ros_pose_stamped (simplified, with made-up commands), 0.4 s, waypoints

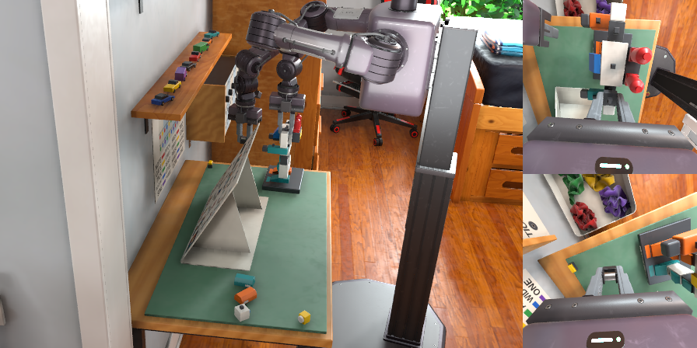R 549 -100 129, 0 0 -100, -100 6 0, 24. L 377 -18 227, 0 0 -100, -98 -18 0, 23. Base. Camera -101 1712 954, 27 -85 -45, -94 -32 4
right_pose: {position: {x: 0.5493, y: -0.1003, z: 0.1295}, orientation: {x: 0.685, y: -0.729, z: 0.001, w: 0.001}}
right_gripper: {position: 0.0237}
left_pose: {position: {x: 0.3771, y: -0.0176, z: 0.2271}, orientation: {x: 0.767, y: -0.642, z: -0.002, w: 0.000}}
left_gripper: {position: 0.0233}
base: {forward: 0.0000, left: 0.0000, turn_left: 0.000}

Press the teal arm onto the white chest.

right_pose: {position: {x: 0.5493, y: -0.1005, z: 0.1294}, orientation: {x: 0.685, y: -0.729, z: 0.000, w: 0.001}}
right_gripper: {position: 0.0179}
left_pose: {position: {x: 0.3778, y: -0.0231, z: 0.2201}, orientation: {x: 0.766, y: -0.642, z: -0.002, w: -0.001}}
left_gripper: {position: 0.0175}
